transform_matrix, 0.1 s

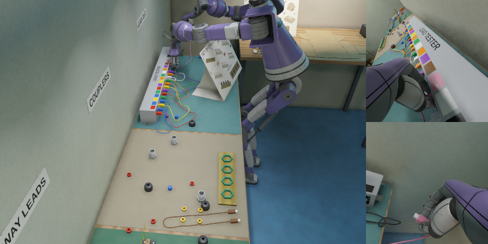R 554 -259 163, 2 -2 -100, 97 -25 2, 8, tips 15 34 124, 24 57 125, 6 56 125, -10 43 55. L 556 58 53, -2 -1 -100, 18 -98 0, 5, tips 20 -35 126, 21 -59 127, 5 -52 122, -10 -40 66. Base. Camera -20 1764 966, 23 -76 -60, -96 -29 -1
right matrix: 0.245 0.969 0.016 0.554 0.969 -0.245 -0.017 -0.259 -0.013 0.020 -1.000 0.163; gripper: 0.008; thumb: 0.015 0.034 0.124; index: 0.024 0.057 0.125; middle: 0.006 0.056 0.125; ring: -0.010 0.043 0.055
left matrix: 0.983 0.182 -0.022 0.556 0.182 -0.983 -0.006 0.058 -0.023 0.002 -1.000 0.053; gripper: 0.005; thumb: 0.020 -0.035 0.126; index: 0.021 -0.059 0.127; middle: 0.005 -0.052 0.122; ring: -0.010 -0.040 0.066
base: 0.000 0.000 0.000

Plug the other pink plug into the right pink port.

right matrix: 0.245 0.969 0.012 0.557 0.969 -0.245 -0.017 -0.259 -0.014 0.016 -1.000 0.161; gripper: 0.000; thumb: 0.016 0.052 0.117; index: 0.022 0.048 0.121; middle: 0.006 0.047 0.121; ring: -0.010 0.042 0.056
left matrix: 0.983 0.182 0.001 0.571 0.182 -0.983 -0.005 0.061 0.000 0.006 -1.000 0.053; gripper: 0.000; thumb: 0.023 -0.046 0.123; index: 0.020 -0.051 0.125; middle: 0.005 -0.047 0.119; ring: -0.010 -0.040 0.065
